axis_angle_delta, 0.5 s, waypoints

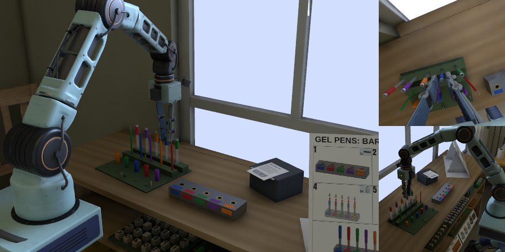R 579 67 119, 0 0 -100, -17 -99 0, 23. Camera -509 -759 644, 78 52 -34, 56 -83 -1

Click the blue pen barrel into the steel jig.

position: 0.0 0.0 -1.8; rotation: -0.30 0.00 0.95 0.5
